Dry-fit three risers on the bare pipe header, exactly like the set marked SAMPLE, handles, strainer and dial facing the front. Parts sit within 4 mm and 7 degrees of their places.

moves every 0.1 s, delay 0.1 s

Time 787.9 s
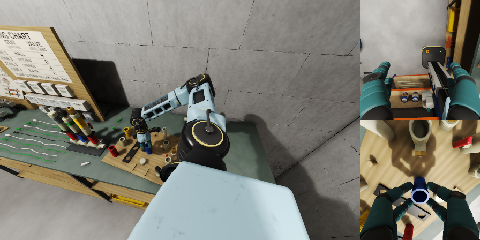C543 R452647352500600500531500405025t519479631i519520631m481521631r481480631e520558354 L424567182500600500527500596112t519566631i519434631m481434631r481566631e446540114 E426543

Rt500506500i500495500m500495500r500505500
Rt500506500i500495500m500495500r500505500
Rt500506500i500495500m500495500r500505500
Rt500501500i500494500m500501500r500500499
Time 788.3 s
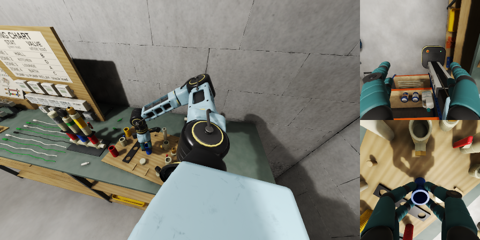C543 R452647352500600500531500405012t519486632i519515631m481516631r481485631e520558354 L424567182500600500527500596112t519566631i519434631m481434631r481566631e446540114 E426543

Ri500496499r500499499
Rt500506497i500493497m500493497r500508497
Rt500510496i500489495m500486495r500514495
R501498499i500488494
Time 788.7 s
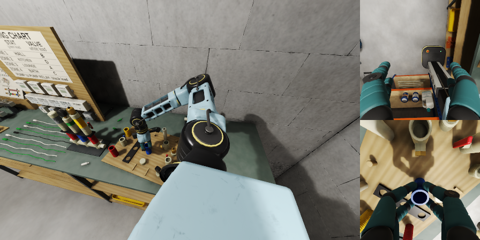C543 R452647352500600500531500405009t519487632i519512632m481516631r481485631e520558354 L424567182500600500527500596112t519566631i519434631m481434631r481566631e446540114 E426543

R501488499
R501477499r500512496
R501469499t499507497i500489495r500512495
R501469500t499508497i500488495m500488495r500513495
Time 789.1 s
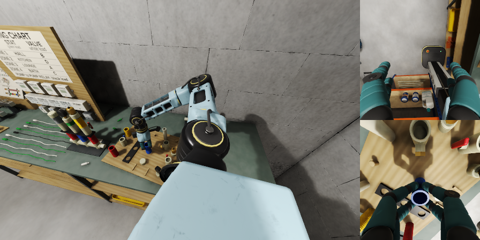C543 R452644352500600500531500405005t519490631i519511631m481513630r481487631e522557354 L424567182500600500527500596112t519566631i519434631m481434631r481566631e446540114 E426543

R500478500t499509496i500486494m500486494r500515494
Rt499510496i500485493m500485494r500516493
R500496500
hold
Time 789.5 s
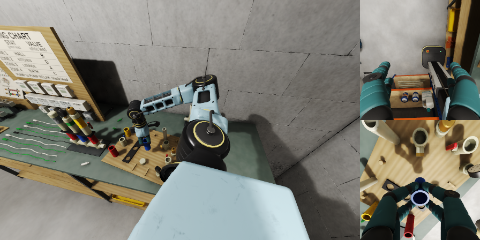C543 R452636352500600500531500405004t519491630i519511631m481513630r481488631e525557354 L424567182500600500527500596112t519566631i519434631m481434631r481566631e446540114 E426543

R501499499
hold
R504492501
R508480505
R518470513
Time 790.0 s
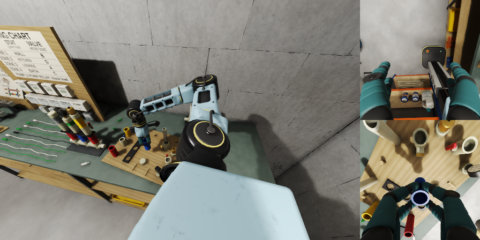C543 R452635352500600500531500405004t519491630i519511631m481513630r481488631e525557354 L424567182500600500527500596112t519566631i519434631m481434631r481566631e446540114 E426543

R530466522
R542467531
R548469536
R551472539
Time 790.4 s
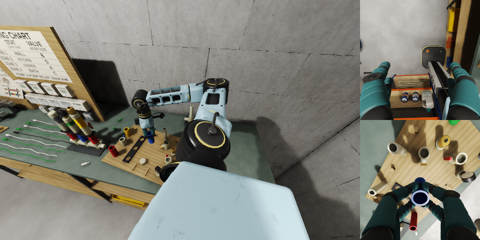C543 R460625358500600500531500405004t519491630i519511631m481513630r481488631e536559350 L424567182500600500527500596112t519566631i519434631m481434631r481566631e446540114 E426543

R552475540500499499500
R553478540e529508481
R554480540e525508482
R554481540e521506484
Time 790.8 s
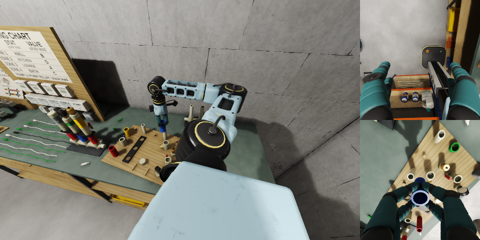C543 R477616372500600499532500405004t519491630i519511631m481513630r481488631e548562344 L424567182500600500527500596112t519566631i519434631m481434631r481566631e445540114 E426543

R555482541e516504487
R555482541
R554482541
R554483541
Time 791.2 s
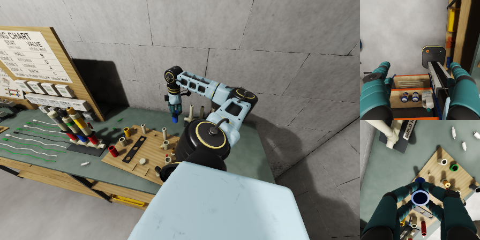C543 R494610386500600499532499405004t519491630i519511631m481513630r481488631e554564339 L424567182500600500527500596112t519566631i519434631m481434631r481566631e445540114 E426543

R554483541
R554482541501499500500
R554482541
R554482540
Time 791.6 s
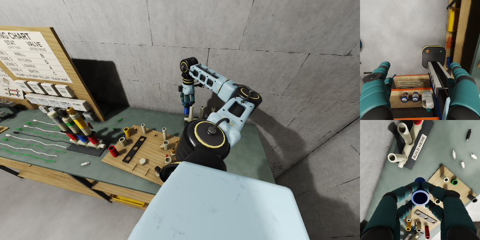C543 R512604400499600499532499405004t519491630i519511631m481513630r481488631e555562338 L424567182500600500527500596112t519566631i519434631m481434631r481566631e445540114 E426543

R554483541
R547490536
R537503528
R524510517
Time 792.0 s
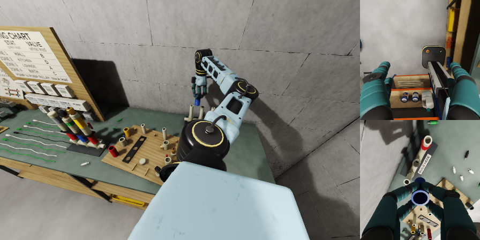C543 R530599413499600499533499405004t519491630i519511631m481513630r481488631e551558342 L424567182500600500527500596112t519566631i519434631m481434631r481566631e445540114 E426543

hold
hold
R502500500
hold
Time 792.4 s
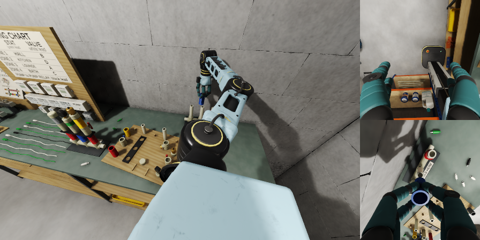C543 R536602418499600499533499405004t519491630i519511631m481513630r481488631e549557343 L424567182500600500527500596112t519566631i519434631m481434631r481566631e445540114 E426543

hold
hold
hold
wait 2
R505504499
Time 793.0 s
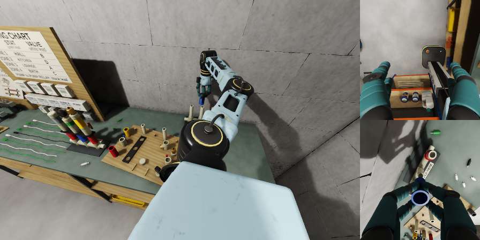C543 R536602418500600500533500405004t519491630i519511631m481513630r481488631e549557343 L424567182500600500527500596112t519566631i519434631m481434631r481566631e445540114 E426543

R510509501
R511511501
R507511500
R503509499
